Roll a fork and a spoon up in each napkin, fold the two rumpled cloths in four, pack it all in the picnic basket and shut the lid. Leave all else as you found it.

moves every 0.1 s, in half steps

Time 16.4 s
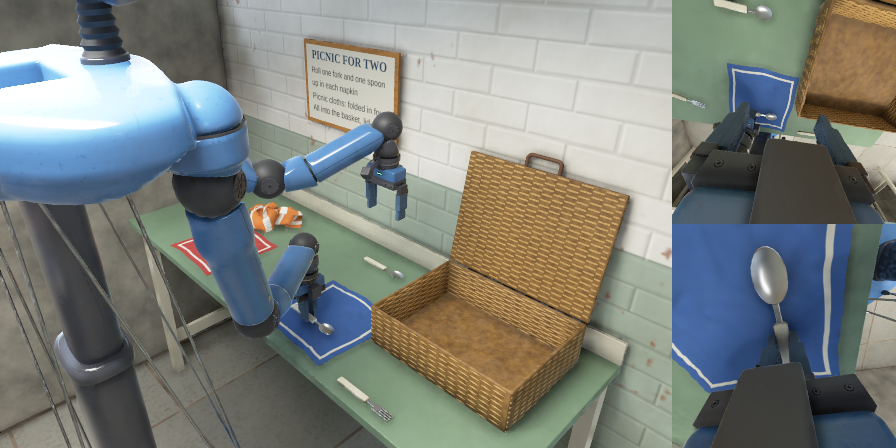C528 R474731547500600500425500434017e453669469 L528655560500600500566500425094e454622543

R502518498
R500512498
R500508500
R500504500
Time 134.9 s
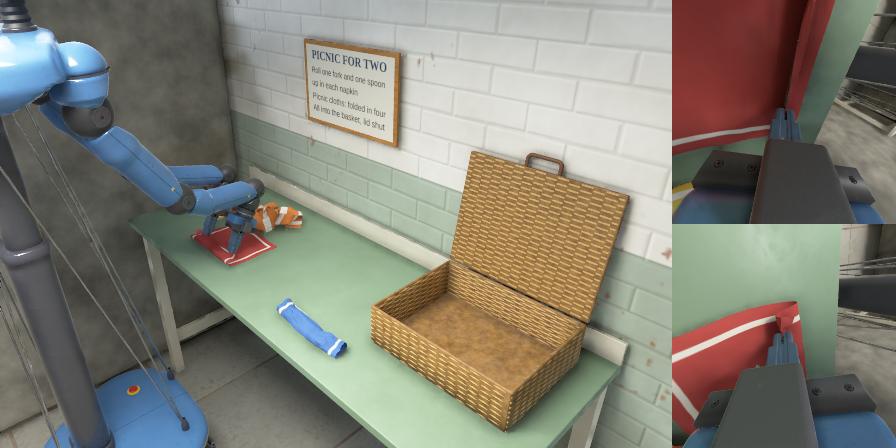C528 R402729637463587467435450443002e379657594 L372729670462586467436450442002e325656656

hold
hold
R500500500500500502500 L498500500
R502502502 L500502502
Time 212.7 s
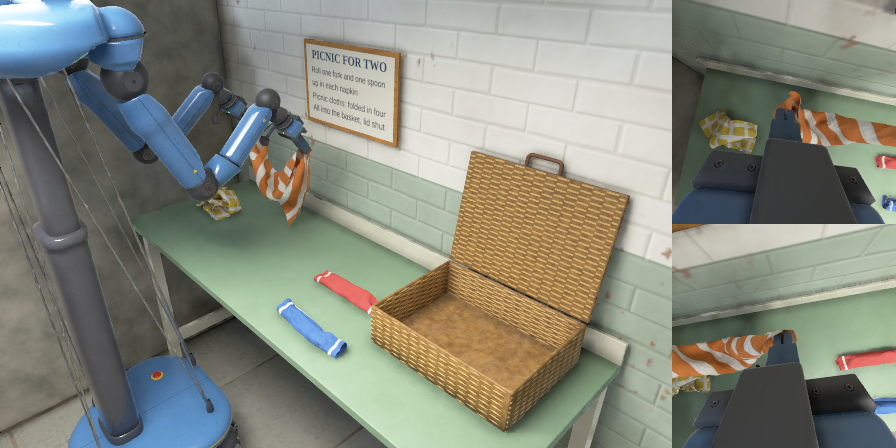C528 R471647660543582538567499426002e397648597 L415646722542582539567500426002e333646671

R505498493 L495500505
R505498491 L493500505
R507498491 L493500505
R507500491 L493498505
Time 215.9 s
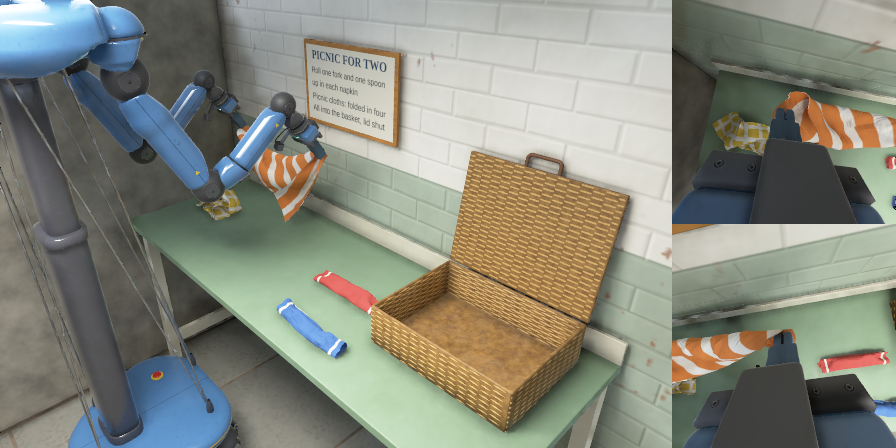C528 R483646646543582538567499426002e403647592 L406646732542582539567500426002e329647674

hold
hold
hold
hold
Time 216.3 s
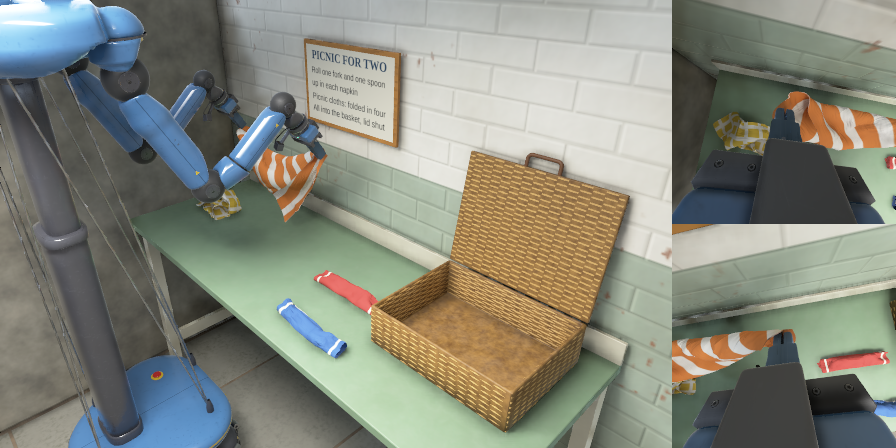C528 R483646646543582538567499426002e403647592 L406646732542582539567500426002e329647674

hold
hold
L500500500
R500510500e502514500 L500512500e500514500
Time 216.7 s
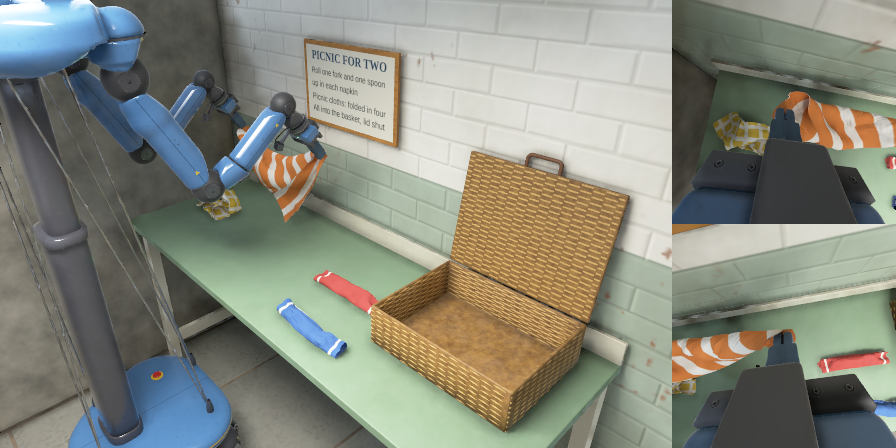C528 R483646646543582538567499426002e403647592 L406646732542582539567500426002e329647674

R500530500e502532500 L500530500e500532500
R500544500e498542498 L500542500e498542498
R500546500e496542497 L500546500e496542497
R500546500e496542497 L500546500e496542497
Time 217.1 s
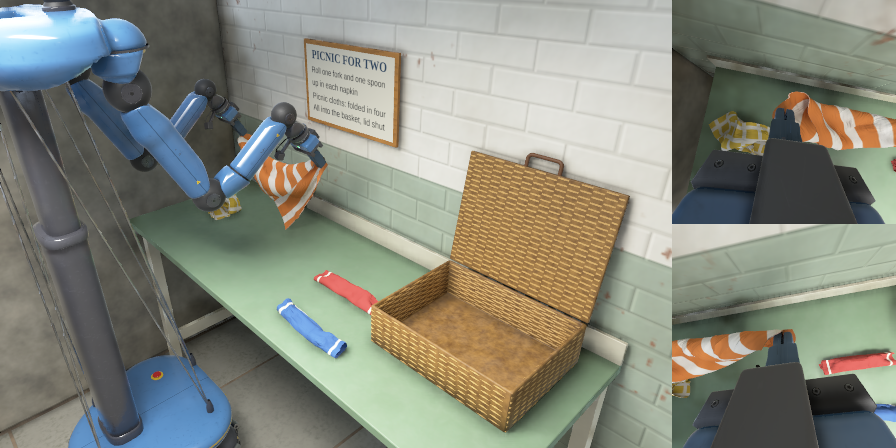C528 R483655646543582538567499426002e403655592 L406655732542582539567500426002e328655674

R498538498e500540500 L500538500e500540500
R498522498e506532503 L500522500e506534503
hold
hold
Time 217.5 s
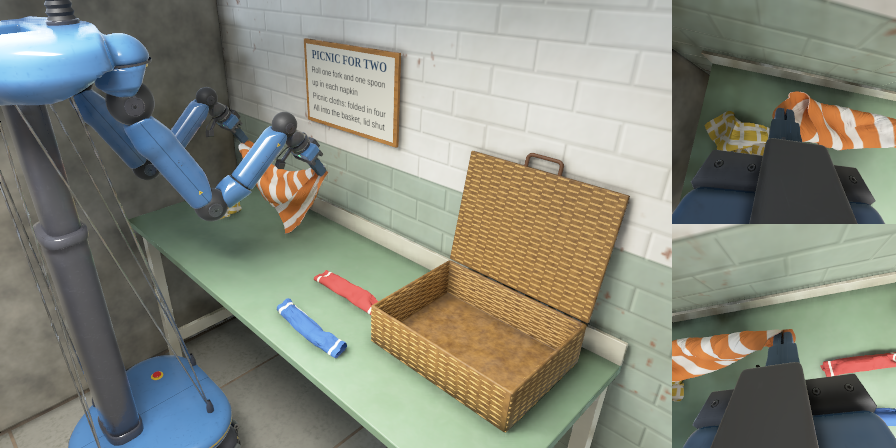C528 R483661646543582538567499426002e403662592 L406661732543582539567500426002e329662674

hold
hold
hold
hold
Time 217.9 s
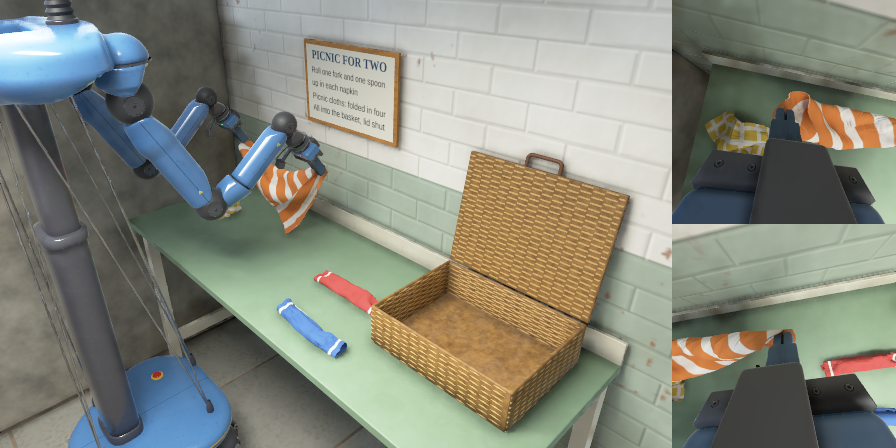C528 R483661646543582538567499426002e403661592 L406661732543582539567500426002e329662674

L498500498
R496502497 L495502495
R489506492500500502500 L491506491
R480510485 L484510484
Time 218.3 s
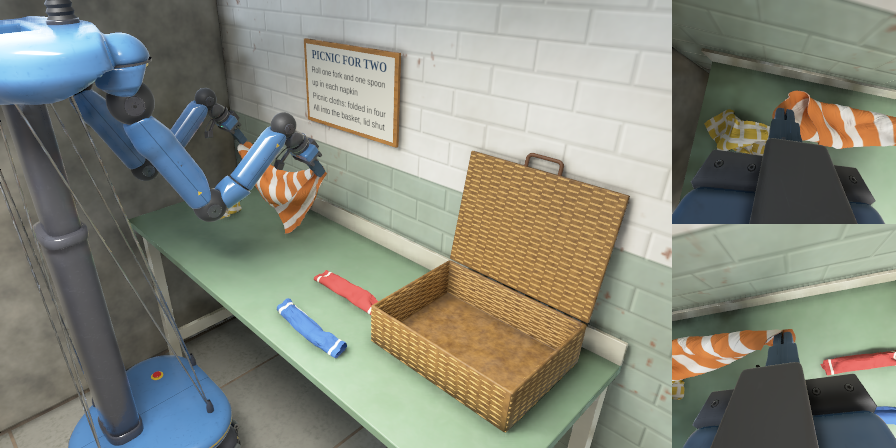C528 R482662645542582538567499426002e402662592 L405662730542582539567500426002e328663673

R473516478497500504500 L477514476500500502500
R467520475497498504500 L470520471497500504500
R464524472497498506500 L466524467497500504500
R462524470497500506500 L465526465497500504500
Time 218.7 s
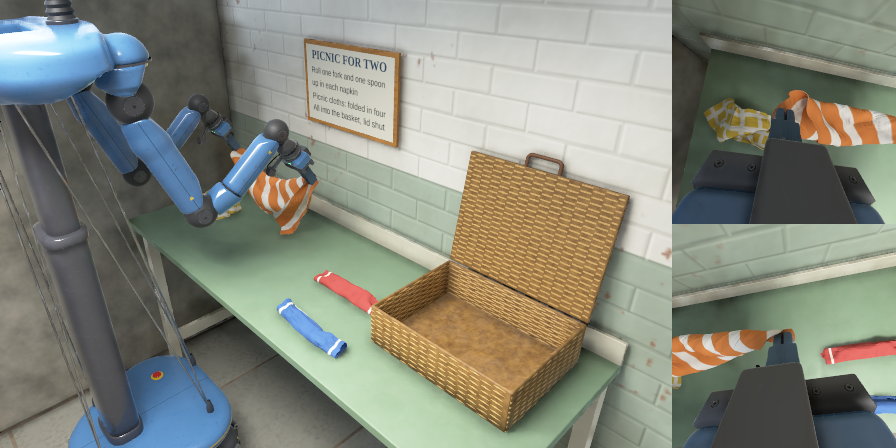C528 R474667639539584536568500426002e396665588 L398667723541583537567501426002e322666668

R460524470495500505500 L465526465
R462528470495500505500 L468526467497502504500
R464530470495500505500 L470526469495502503500
R466532471495500505500 L470528469495500503500
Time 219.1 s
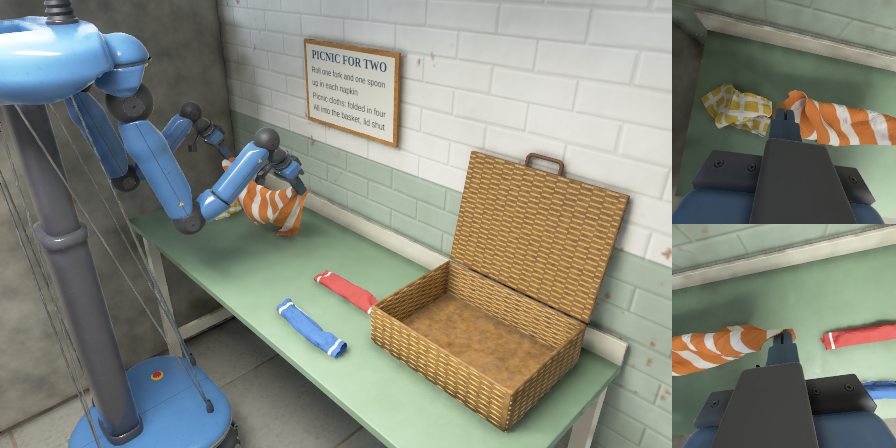C528 R466673633536587533567500426002e388668583 L391672716539585535567500426002e313668663

R468536471495500507500 L472530470495500505500
R468536473495500507500 L476530472495500505500
R470536473493500507500 L476530472495500505500
R470538473493500507500 L476532472
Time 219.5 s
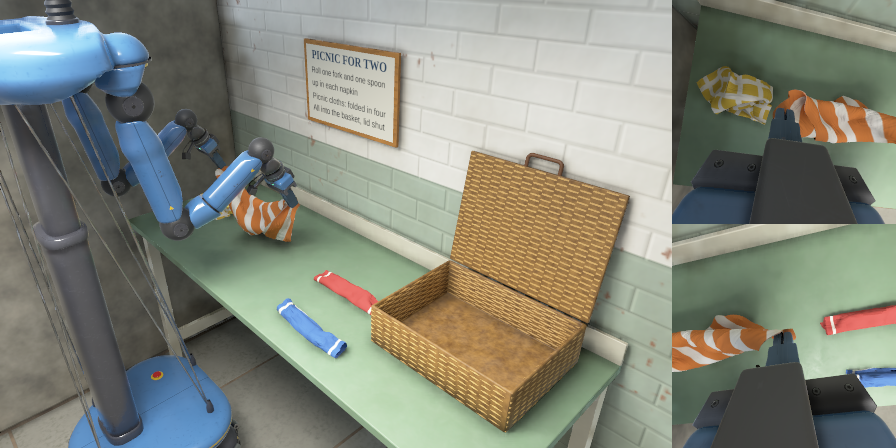C528 R459681627531590529567500426002e381670579 L385679710536588532567500426002e306670658

R468538473495500505500 L475532474497500504500
R468538471495500505500 L475530474495500505500
R470538471493500507500 L476530472495500505500
R470540473493500507500 L479528475495500505500
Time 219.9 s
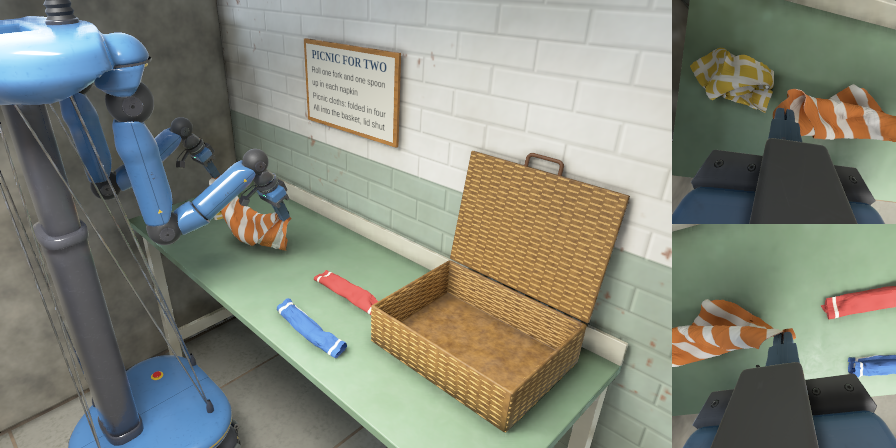C528 R452690620527593525567500426002e373671574 L380686704532590530567500426002e299671654

R470542473493500507500 L483526477
R470546473493500509500 L486522482497500504500
R469548475490500511500 L490518486497500504500
R467552477490498511500 L494514489495500503500
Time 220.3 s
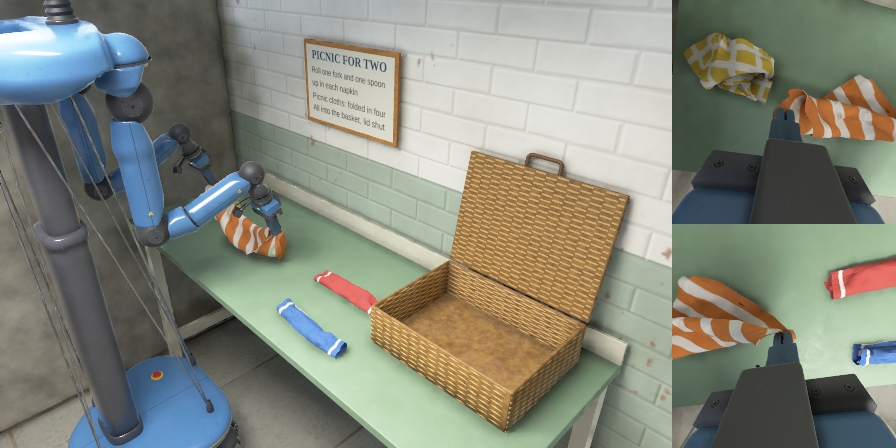C528 R446699615521596520567500426002e366671571 L377691700530591528567500426002e295671652

R467554477490498511500 L495514491
R467552475490500511500 L495514493497500504500
R467552475490500511500 L495512491
R467554475490500511500 L497512492498500502500
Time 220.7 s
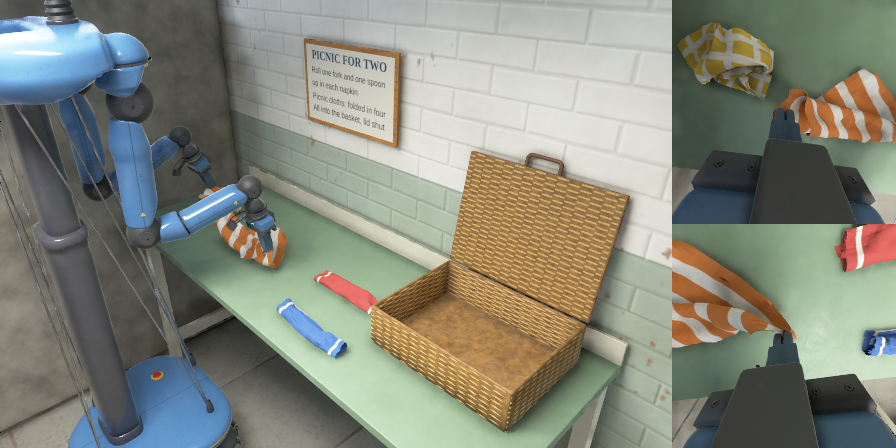C528 R438713609512599512568501426002e361670568 L376694698528592526567500426002e294671651

R467554475490500511500 L497514492497502504500
R467552477490500511500 L497512493497502504500
R469550477490500511500 L495512493498500502500
R471546480490500511500 L495510493498500502500
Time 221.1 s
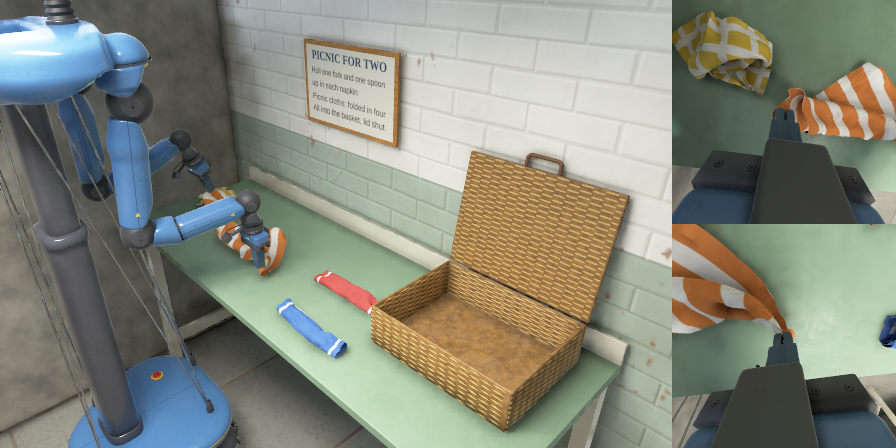C528 R431725604504600504567501426002e357670567 L375697697526593524567500426002e293671651

R474538482491500509500 L497508493498500502500
R484526487 L499506496
R491516493497500504500 L498504498500500502500
R495508495 L500502498
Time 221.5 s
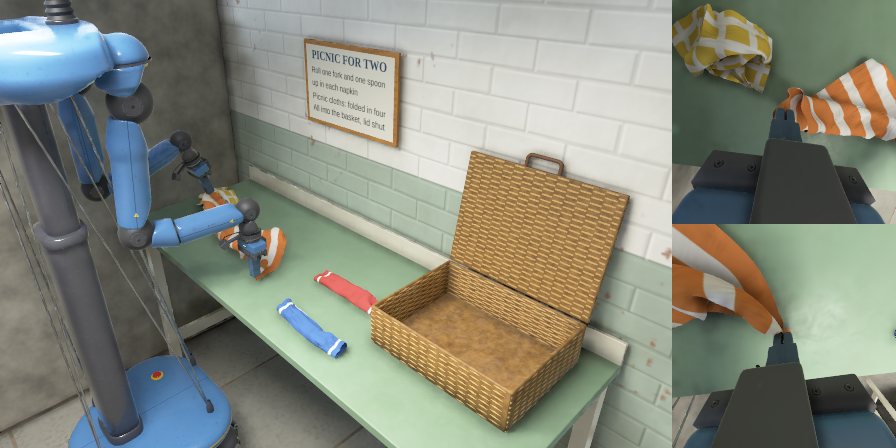C528 R428730601500600500567501426002e356670566 L375698696525594523567500426002e292671650

hold
hold
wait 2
R499498496 L496498497
R497500492498500502500 L495498495
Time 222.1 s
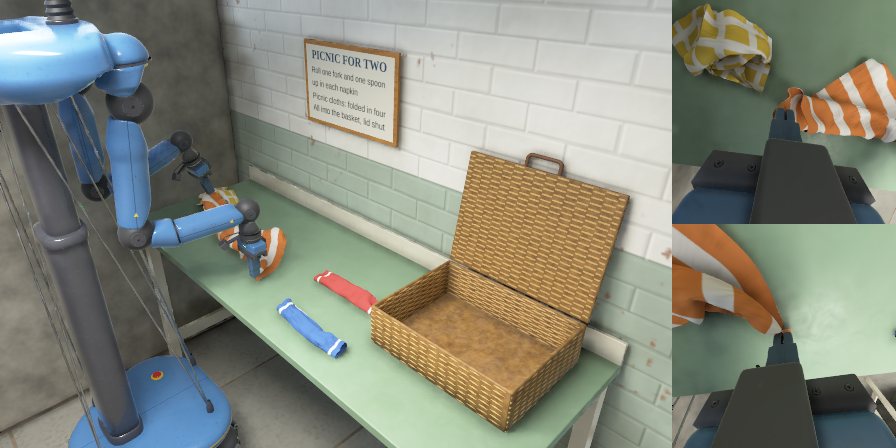C528 R427730601500600500567501426002e355670566 L375698695525594523567500426002e292671650

R496500487495500503500 L494498489
R493500481495500505500 L490498484
R490500474493500509500 L486498482
R491500468491500509500 L485496480498500502500
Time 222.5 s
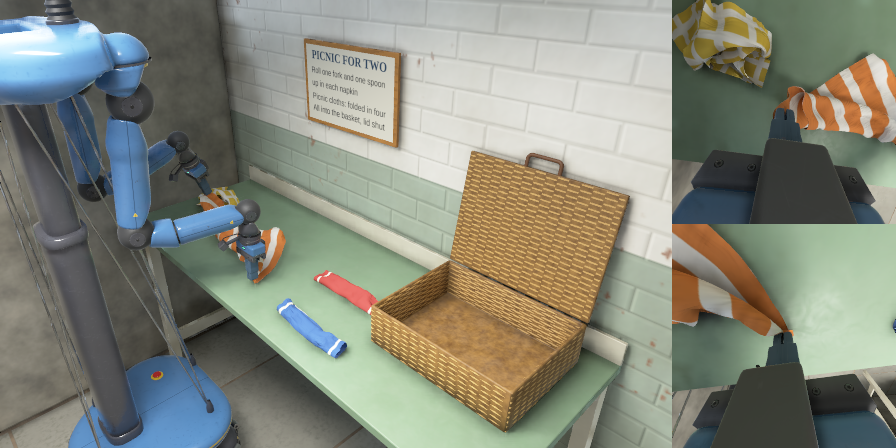C528 R426730597495600496567501426002e356670566 L373698692525594523567500426002e289670649

R491500468491500509500 L485496478
R489502468490500511500 L485496478
R489500468490500511500 L485496478
R489500468490500511500 L485496478498500502500
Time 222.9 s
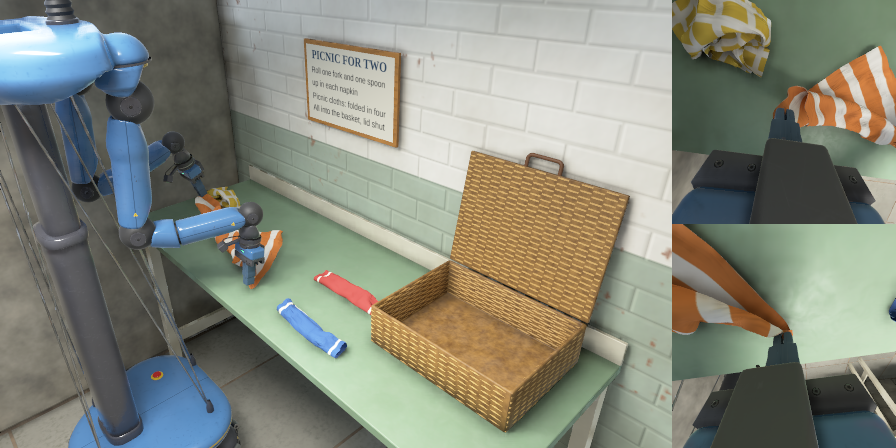C528 R424730589488599489567500426002e356670568 L370697687525594523567500426002e285670648

R489500468491500509500 L485496478
R489500468491498509500 L485496478
R489500468491498509500 L485496478
R490500470491500509500 L485498478
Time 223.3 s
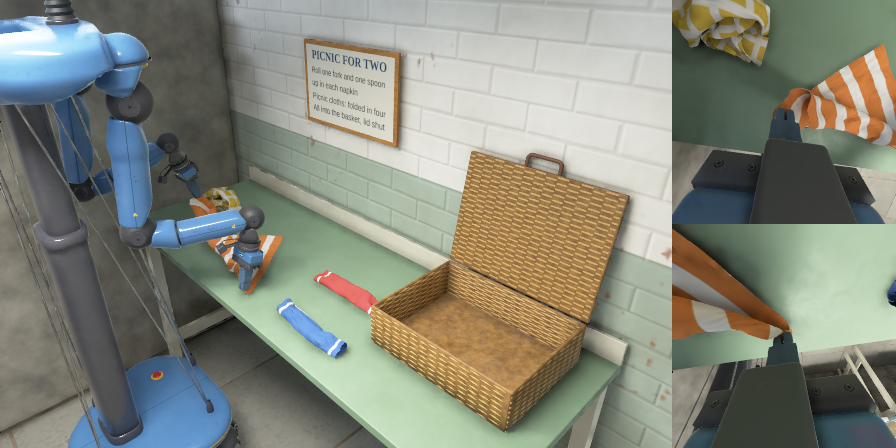C528 R421730583482597483568500426002e356670568 L367696683524595522567500426002e281669648

R492500473491500509500 L487498480498500502500
R493500477493500507500 L490498484
R494500485495500505500 L494498489
R497500492 L495498493
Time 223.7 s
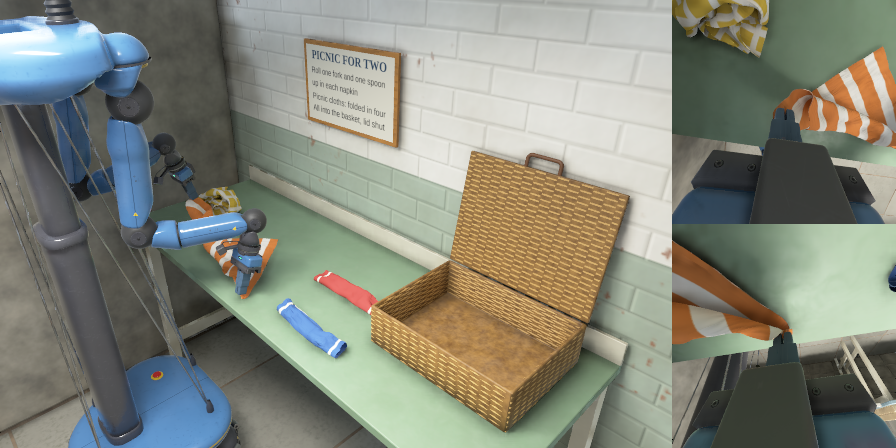C528 R420731578476594478567500426002e357670569 L364696679523595521567500426002e279669647

R499498496
hold
R500500500
hold
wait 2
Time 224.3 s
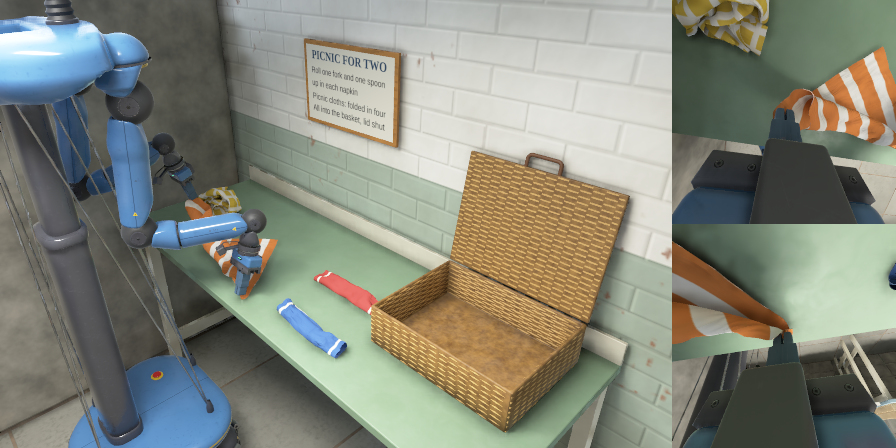C528 R419731577475594477567500426002e357670569 L364696678523595521567500426002e278669647

R500500500500500500522
hold
hold
hold
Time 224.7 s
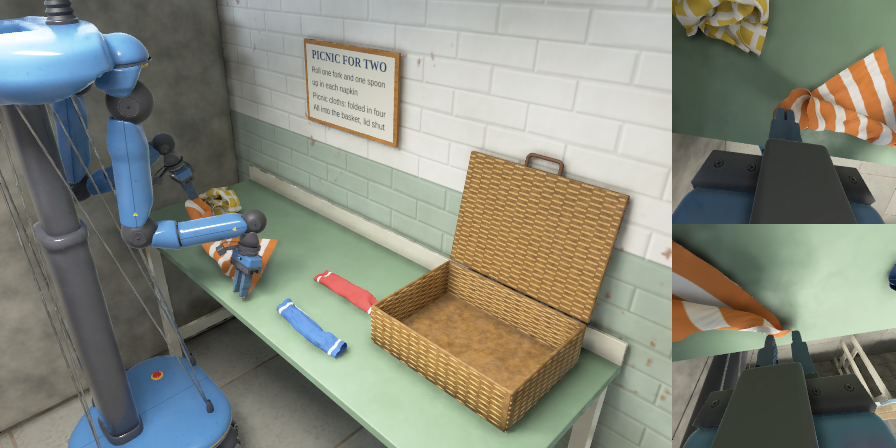C528 R419731577475594477567500426024e357670569 L364696678523595521567500426002e278669647

hold
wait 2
R502494500
R504488503502498500500
R507482507502494500500
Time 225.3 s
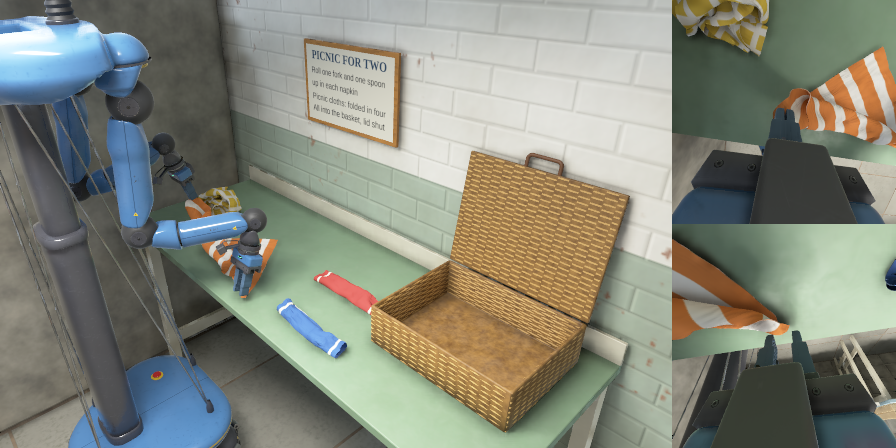C528 R420730577475594477568500426024e357670569 L364696678523595521567500426002e278669647

R508476513504490501500
R511474522506486501500
R512476530506482499500
R513484538506476499500
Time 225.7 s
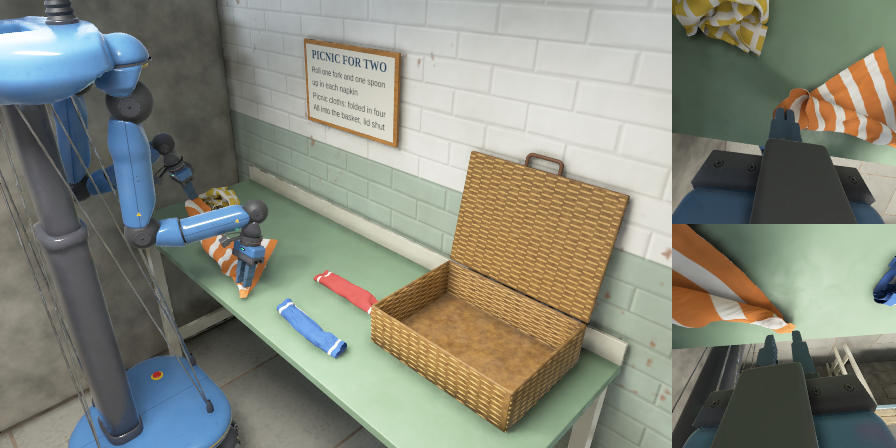C528 R422725581477595479574503433024e359670569 L364696678523595521567500426002e278669647

R511490546508474499500
R513494552508472499500
R512498554508470499500
R512500556508468499500
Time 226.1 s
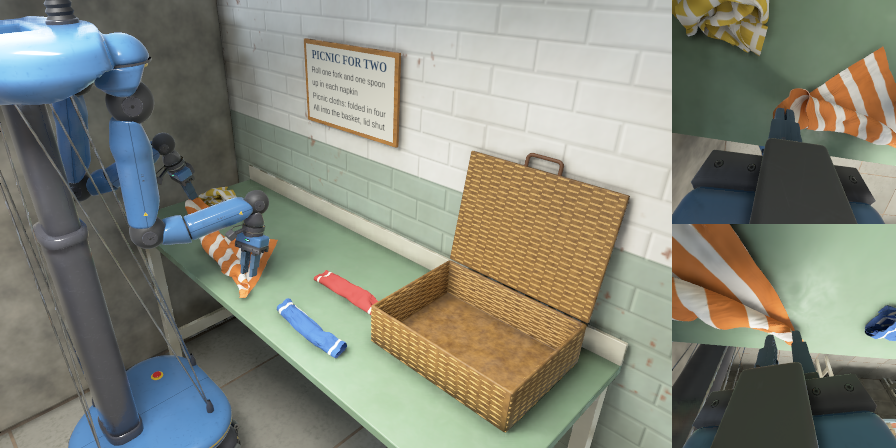C528 R425723593483596480588505453024e363671570 L364696678523595521567500426002e278669647

R512498556508470499500
R510498556508470499500
R512498556510470497500
R512498556510470497500
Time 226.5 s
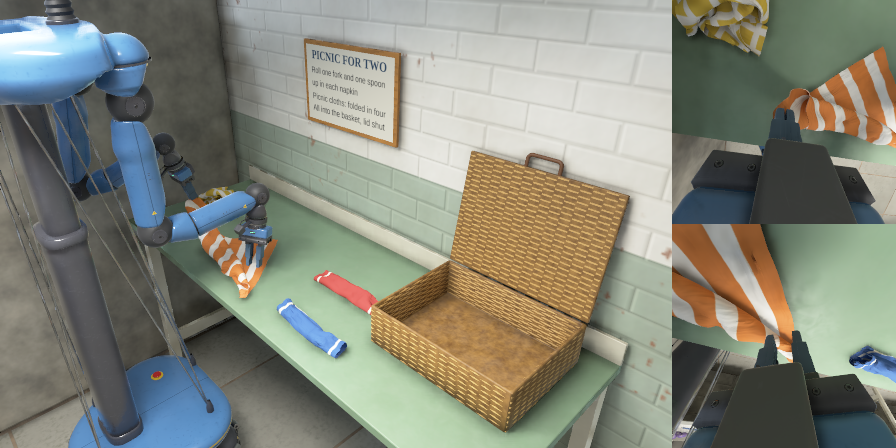C528 R427722606489598483597507475024e367671572 L364696678523595521567500426002e278669647

R512498556508470499500
R510498556508470499500
R510498556508470499500
R512498556508468499500
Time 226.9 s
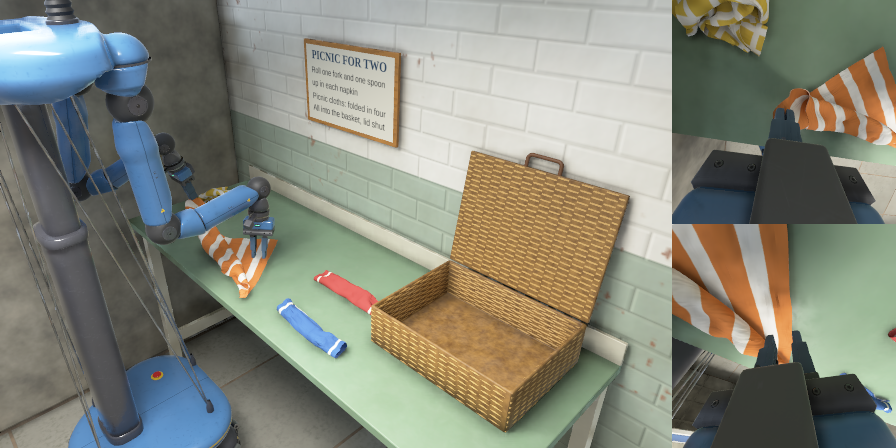C528 R430722618493599486600507499024e372671575 L364696678523595521567500426002e278669647

R512498556508468499500
R510498556508470497500
R512496556510470497500
R512496556510470499500
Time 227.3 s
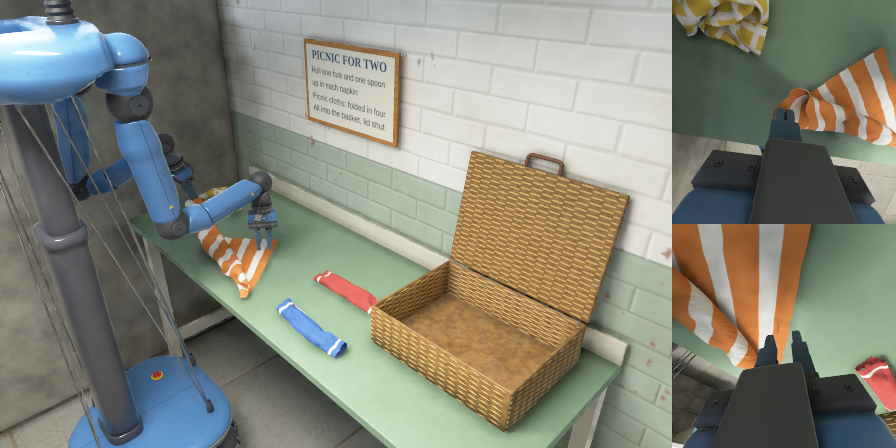C528 R432722630497600491598505521024e377670580 L364696678523595521567500426002e278669647

R512498556508470499500
R510500556508470499500
R508500556508470499500
R508504554506472499500
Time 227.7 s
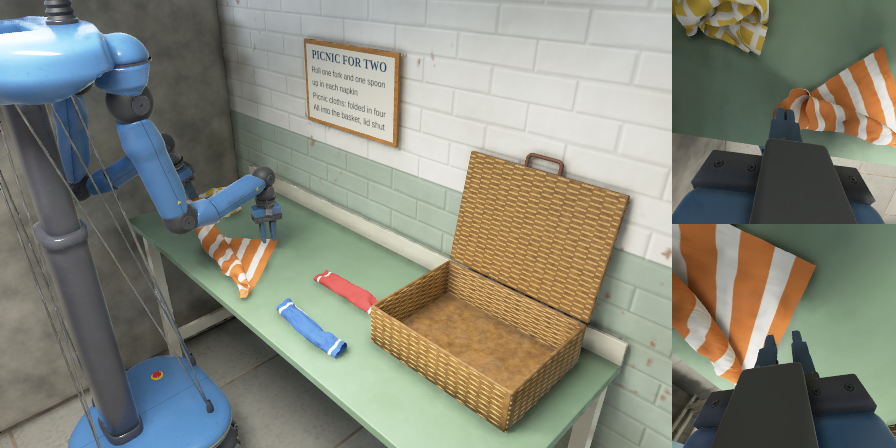C528 R434722642499600497590503543024e381669586 L364696678523595521567500426002e278669647

R508508554504476499500
R507514552504478499500
R505520549502480500500
R504520543502484500500
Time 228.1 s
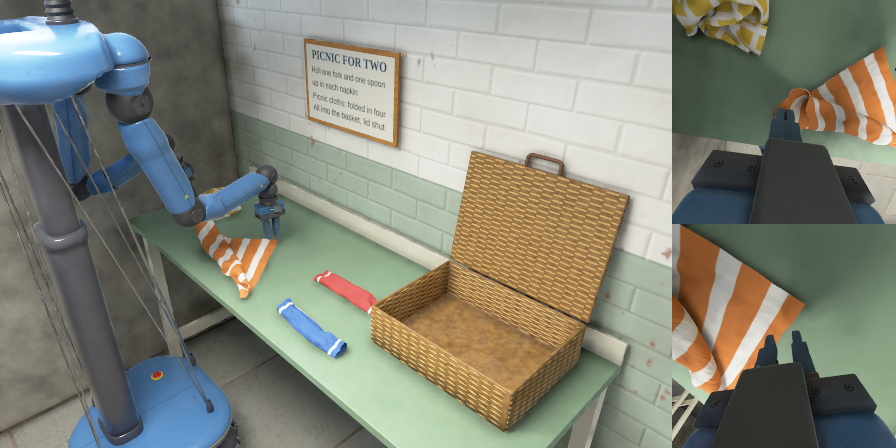C528 R436724654500600499580501560024e386666594 L364696678523595521567500426002e278669647

R503518537502486500500
R500514524500490500500
R502506514
R501502506500498498500
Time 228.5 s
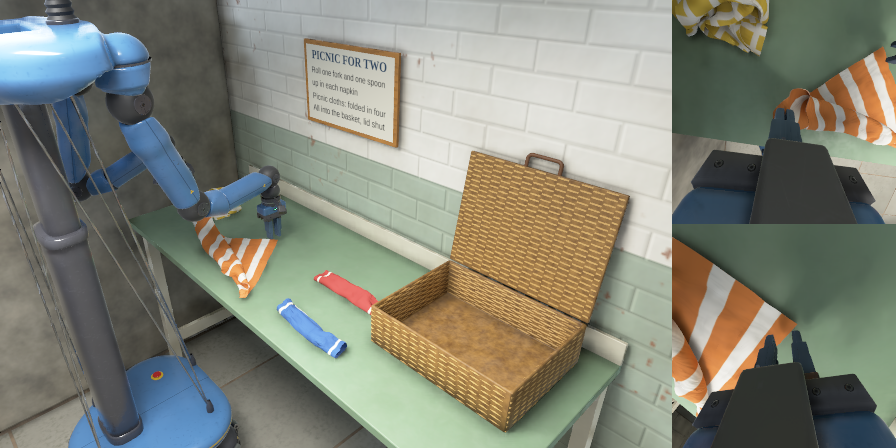C528 R436728661499600499575501567024e388665598 L364696679523595521567500426002e278669647

R500500502
hold
hold
R500502502
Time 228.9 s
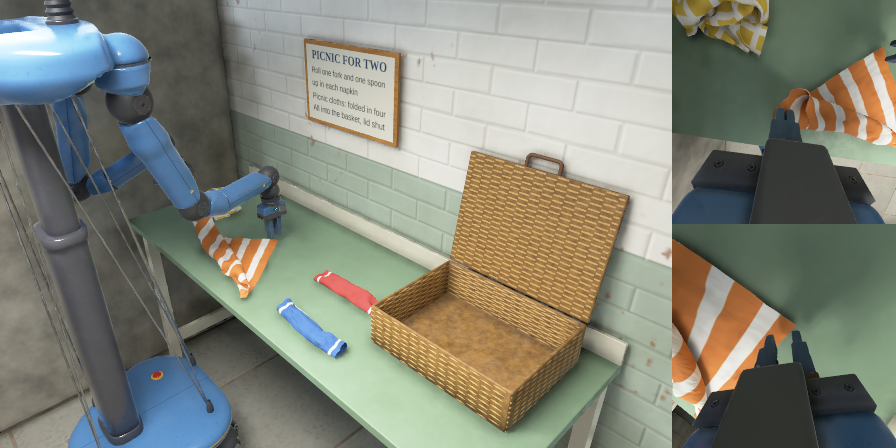C528 R436728662500600499574500567024e388665598 L364696678523595521567500426002e278669647

R498504502
R497508504
R495514503
R495516505502500500500
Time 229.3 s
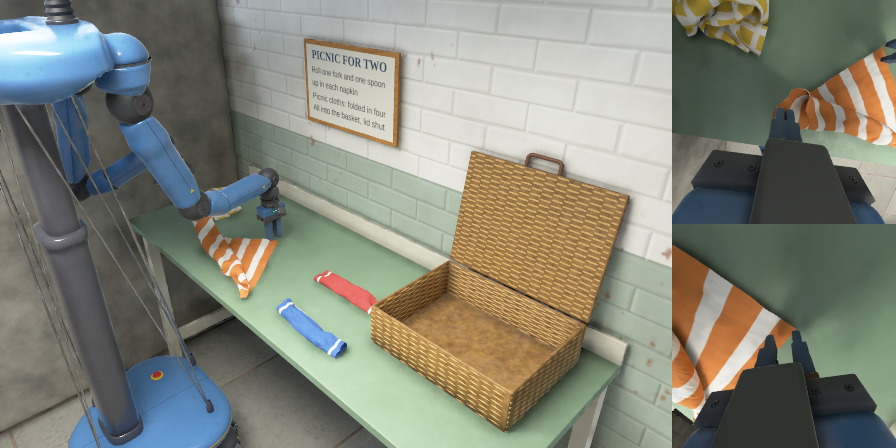C528 R436731663500600500574500567024e388665599 L364696678523595521567500426002e278669647

R495518507
R495518505
R495516505
R495510503
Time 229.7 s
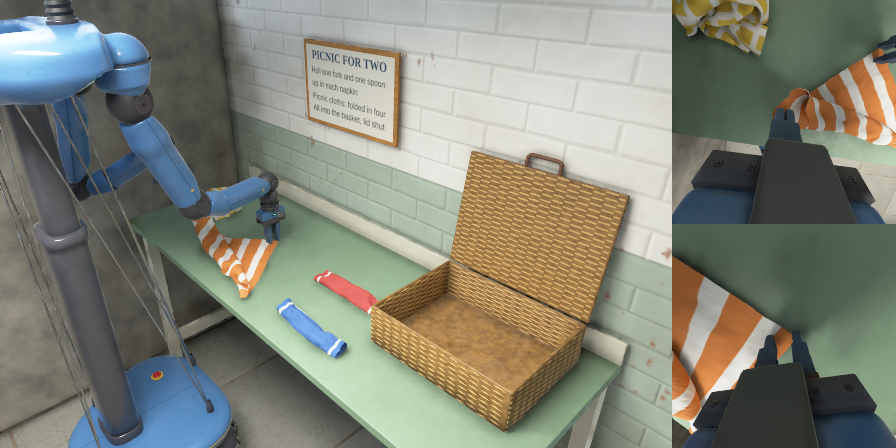C528 R435735664500600500574500567024e388664600 L364696678523595521567500426002e278669647

R498506502
hold
hold
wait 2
R500504500
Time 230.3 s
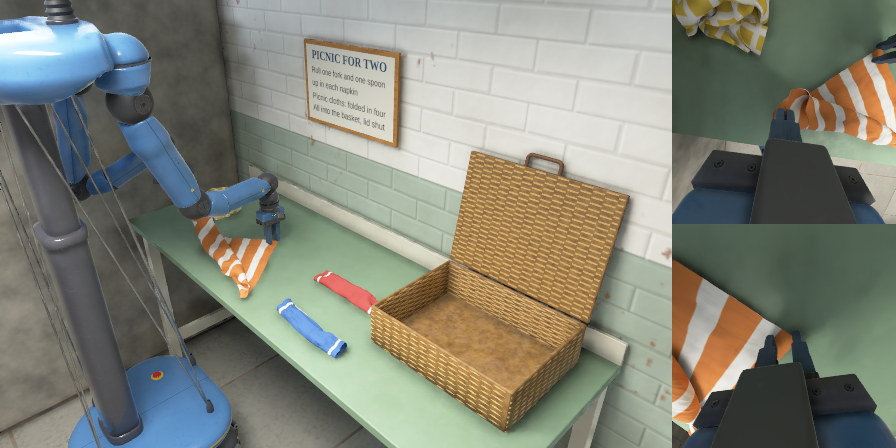C528 R435735664500600500574500567024e388664600 L364696678523595521567500426002e278669647

R500506500
R500506500
hold
R500506500500500502497
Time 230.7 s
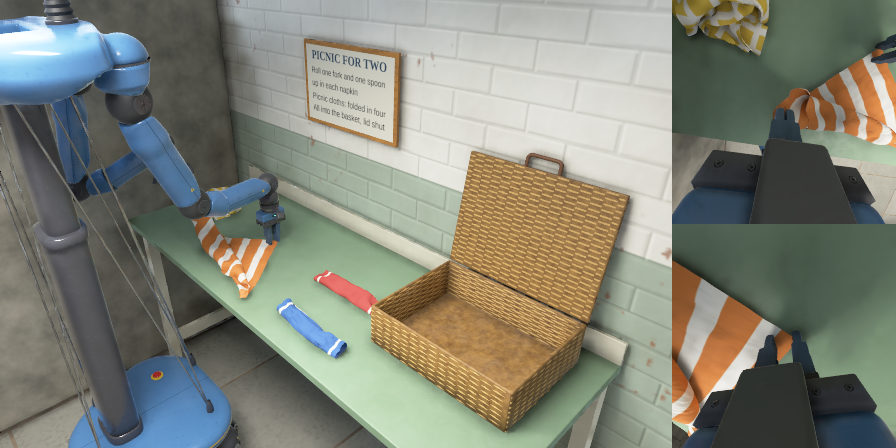C528 R435736664500600500574500567024e388664600 L364696678523595521567500426002e278669647

R500506500500500502495
hold
hold
R498504498
R498504498500500500496
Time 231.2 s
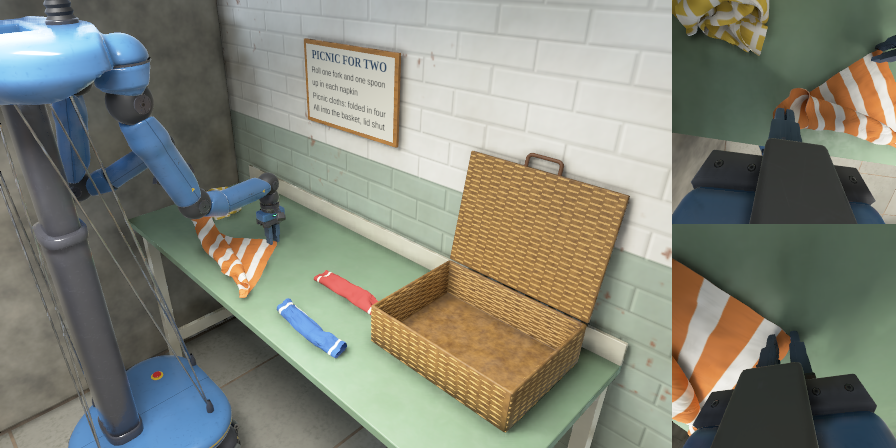C528 R435736664499600500574500567019e389664600 L364696678523595521567500426002e278669647

hold
R500504500
hold
R500506500500500500496
hold
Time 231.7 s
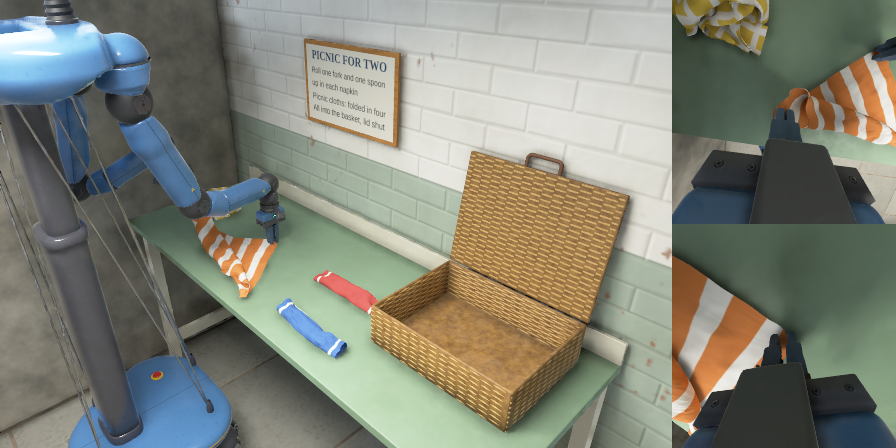C528 R434736664499600500574500567012e389664600 L364696678523595521567500426002e278669647

hold
R500504500
R500504500500500500497
hold
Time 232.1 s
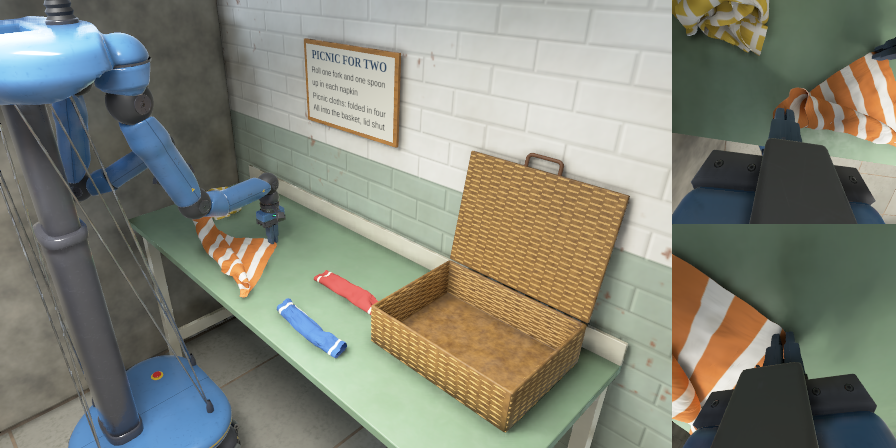C528 R435736664500600500574500567007e389664600 L364696678523595521567500426002e278669647

hold
R500506498
R500506498500500500497
hold
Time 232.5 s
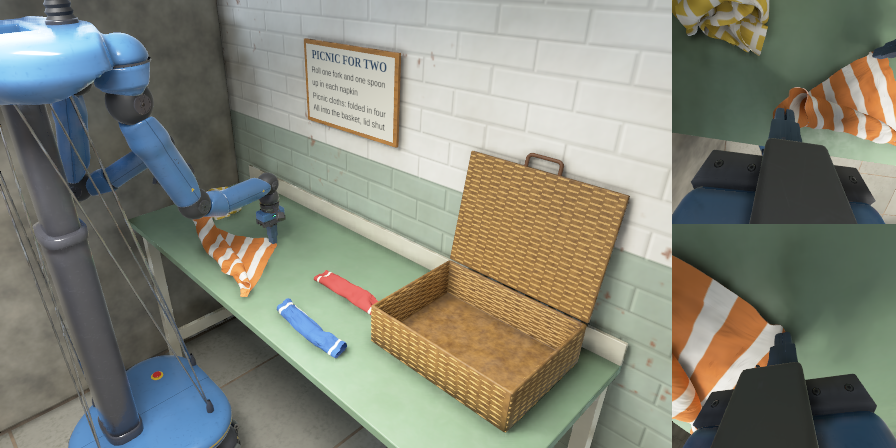C528 R434736664500600500574500567000e389664600 L364696678523595521567500426002e278669647

R500504500500500500507
hold
R500506500
hold
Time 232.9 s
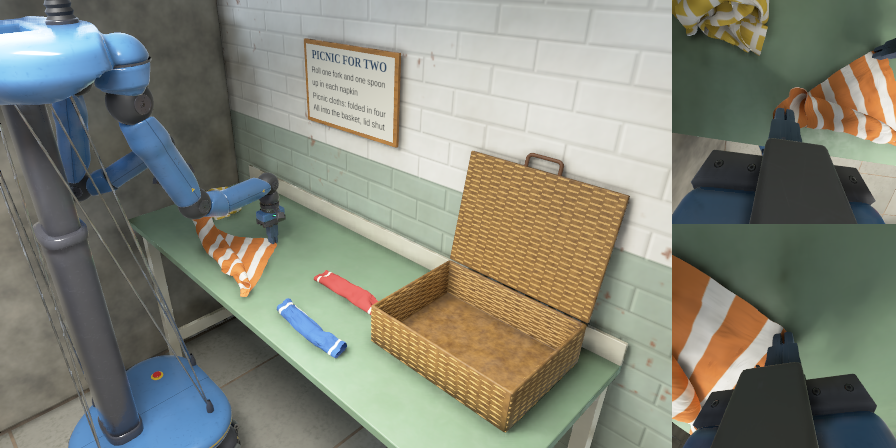C528 R435736664500600500574500567004e389664600 L364696678523595521567500426002e278669647

hold
hold
R498506498500500500497
hold
hold
R498506498500500502505
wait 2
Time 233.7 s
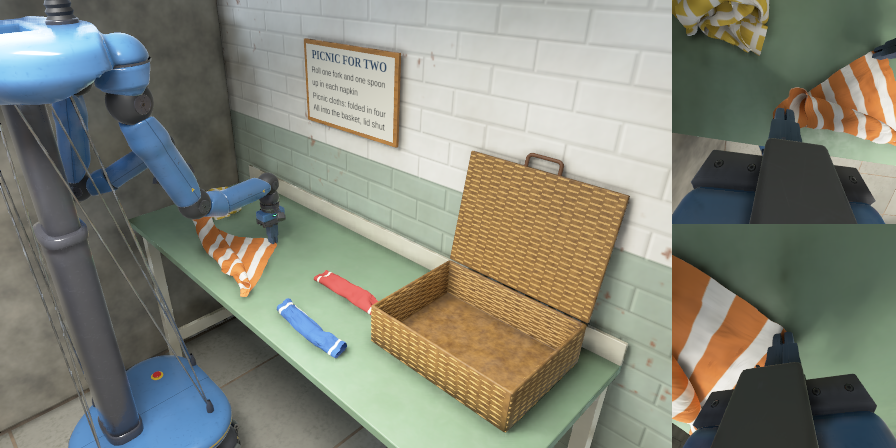C528 R435736664500600500574500567004e389664600 L364696678523595521567500426002e278669647

hold
R498504498500500500490
hold
R500506498
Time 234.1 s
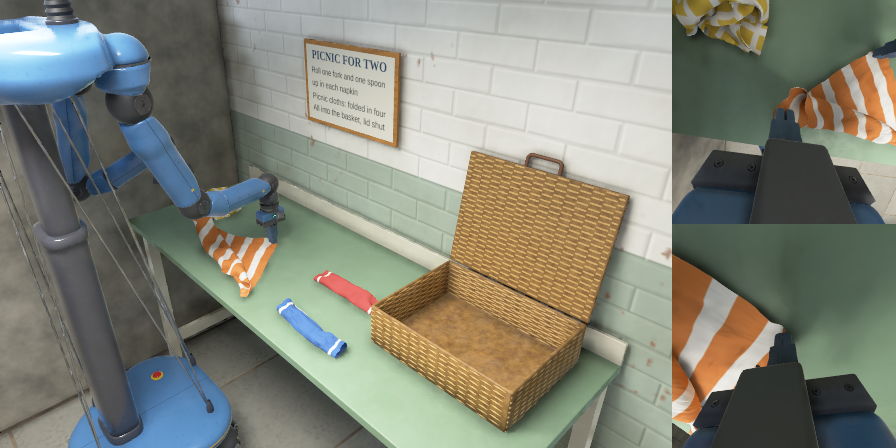C528 R434736664500600501574500567000e388664600 L364696678523595521567500426002e278669647

hold
hold
hold
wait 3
R500500500
